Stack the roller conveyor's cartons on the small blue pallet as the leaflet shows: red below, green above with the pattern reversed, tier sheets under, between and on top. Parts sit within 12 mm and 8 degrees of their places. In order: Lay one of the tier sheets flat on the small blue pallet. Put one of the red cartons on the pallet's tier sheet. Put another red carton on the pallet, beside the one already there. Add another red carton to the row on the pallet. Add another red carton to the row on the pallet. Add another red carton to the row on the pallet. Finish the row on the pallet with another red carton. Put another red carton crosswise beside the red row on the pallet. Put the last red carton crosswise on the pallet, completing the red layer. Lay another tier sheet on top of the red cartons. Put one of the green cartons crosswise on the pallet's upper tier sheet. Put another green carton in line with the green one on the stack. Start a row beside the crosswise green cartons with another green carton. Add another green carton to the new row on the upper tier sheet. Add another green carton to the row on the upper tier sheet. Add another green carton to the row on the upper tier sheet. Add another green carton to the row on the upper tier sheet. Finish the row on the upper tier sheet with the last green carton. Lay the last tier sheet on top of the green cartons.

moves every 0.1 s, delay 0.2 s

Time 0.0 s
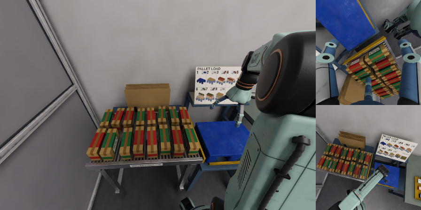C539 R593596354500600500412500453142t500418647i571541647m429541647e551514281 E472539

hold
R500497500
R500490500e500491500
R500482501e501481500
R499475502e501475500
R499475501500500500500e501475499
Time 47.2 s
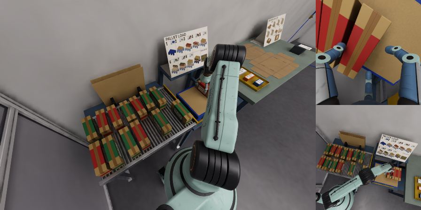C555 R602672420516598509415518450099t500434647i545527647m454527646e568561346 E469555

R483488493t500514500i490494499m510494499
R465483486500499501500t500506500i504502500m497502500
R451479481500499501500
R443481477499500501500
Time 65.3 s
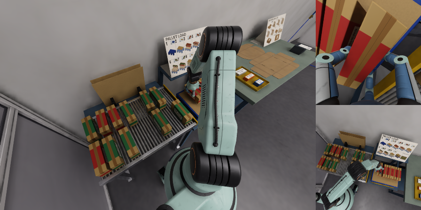C555 R575673403522597513417526450053t500450647i521517644m480517644e551545340 E469555

R499498499501500499500
hold
hold
R502504502
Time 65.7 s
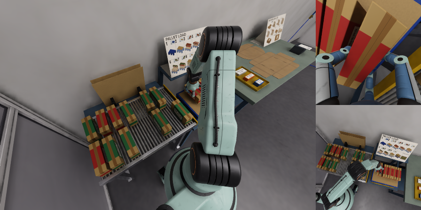C555 R574673402523596514418527450053t500450647i521517644m480517644e551545340 E469555

R504510503501500499500i498474493m504473492
R504511502
R502508501500501499500
R501503500
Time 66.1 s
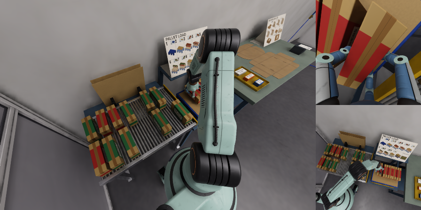C555 R576676403523596515418528450053t500450647i521517644m480517644e551547341 E469555

hold
hold
R500502500t500532492i496482495m504481494
Rt500511499i498495499m502495499
Rt500499500i501501500m499501500
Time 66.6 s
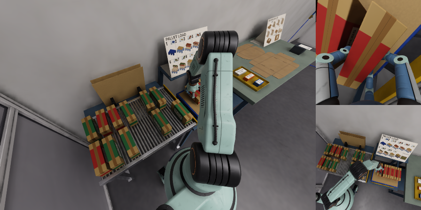C555 R576678404524596514417528451053t500449647i521516644m480517644e551549342 E469555

R500501500t500497500i503502500m497502500
R500499500t500496500i505502501m495502501
R499496500t500489500i524511502m475511502
R498491499499500501500t500489499i523509502m477509502
